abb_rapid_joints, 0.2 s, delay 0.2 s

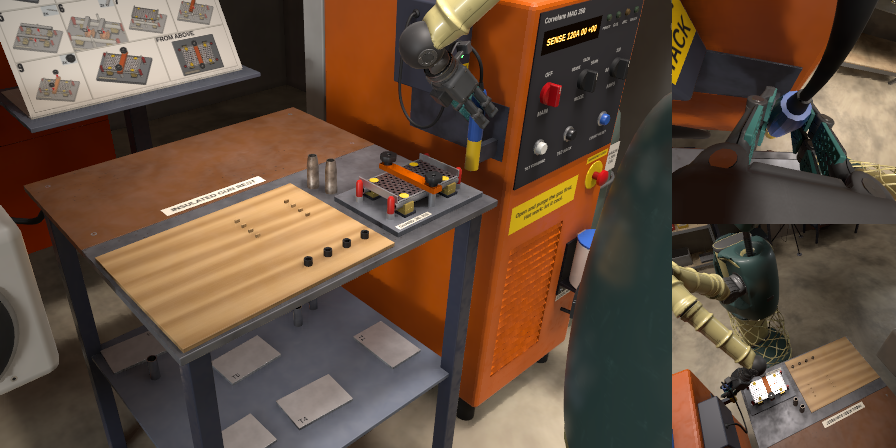R joints 155 35 -1 118 -75 -82 153, 539 -555 152, -33 -62 -71, -88 47 0, 31. Torso joints 576. Camera 124 692 646, 45 -73 -52, -85 -52 -1
MoveAbsJ [155.3,34.5,-0.5,117.9,-74.9,-81.9,153.3], vmax, fine, tool0;
g_MoveTo 30.8;
Set_torso [576.4];

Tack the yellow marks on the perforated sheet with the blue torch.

MoveAbsJ [162.4,33.0,0.0,115.9,-70.8,-87.4,146.7], vmax, fine, tool0;
g_MoveTo 0.1;
